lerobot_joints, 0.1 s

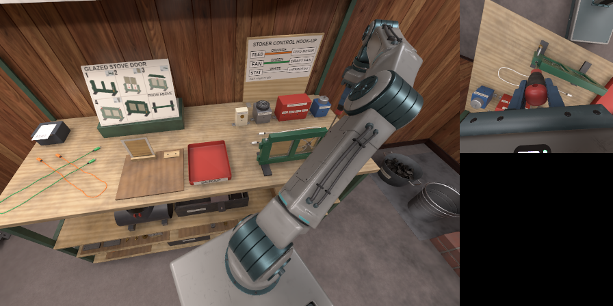R joints 81 47 40 53 -29 88 -61, 334 -573 353, -2 0 -100, -18 98 0, 31. Torso joints 589. Base. Head -28 50. Camera -9 115 776, 57 -30 -77, -47 -88 0
{"j1.pos": 81.5, "j2.pos": 47.3, "j3.pos": 40.1, "j4.pos": 53.0, "j5.pos": -29.0, "j6.pos": 88.3, "j7.pos": -61.0, "grip.pos": 28, "t1.pos": 589.4, "forward.pos": 0.0, "left.pos": 0.0, "turn_left.pos": 0.0, "pan.pos": -28.0, "tilt.pos": 50.0}

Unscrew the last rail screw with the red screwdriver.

{"j1.pos": 83.8, "j2.pos": 49.2, "j3.pos": 46.6, "j4.pos": 53.3, "j5.pos": -33.9, "j6.pos": 88.9, "j7.pos": -89.2, "grip.pos": 19, "t1.pos": 589.9, "forward.pos": 0.1, "left.pos": 0.0, "turn_left.pos": 0.0, "pan.pos": -28.0, "tilt.pos": 50.0}
